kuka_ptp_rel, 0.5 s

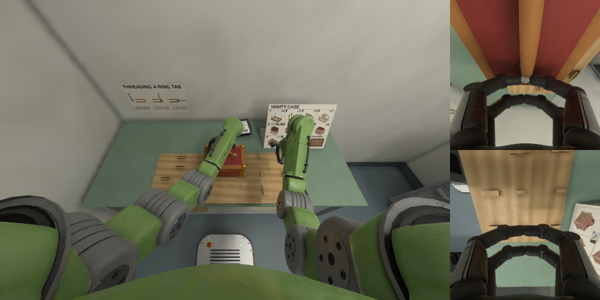R joints 13 7 31 77 117 151 104, 515 -299 187, 0 0 -100, 100 1 0, 0, tips 19 -7 127, 18 4 127, -18 6 128, -18 -6 127. L joints -26 37 -2 61 99 139 147, 562 83 157, -1 49 -87, -100 -1 0, 8, tips 18 12 130, 18 -12 130, -18 -7 130, -18 5 131. Torso joints 842. Base. Head 0 56. Camera 106 -2 877, 56 0 -83, 0 -100 0

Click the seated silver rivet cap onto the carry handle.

R: PTP_REL {A1 -0.02, A2 0.13, A3 -0.09, A4 -0.09, A5 0.04, A6 -0.06, A7 0.07}
R: GRIP(2.5)
R: SET_thumb({thumb_x 0.1, thumb_y -13.1, thumb_z 7.8})
R: SET_index({index_x 0.0, index_y 18.7, index_z 11.3})
R: SET_middle({middle_x 0.0, middle_y 16.8, middle_z 11.5})
R: SET_ring({ring_x 0.0, ring_y -16.7, ring_z 11.5})
L: PTP_REL {A1 0.06, A2 0.13, A3 -0.30, A4 -0.28, A5 0.63, A6 -0.77, A7 0.71}
L: GRIP(0.0)
L: SET_thumb({thumb_x 0.1, thumb_y -2.3, thumb_z -1.1})
L: SET_index({index_x 0.0, index_y 3.6, index_z -1.7})
L: SET_middle({middle_x 0.0, middle_y 2.9, middle_z -1.0})
L: SET_ring({ring_x 0.0, ring_y -2.9, ring_z -1.9})
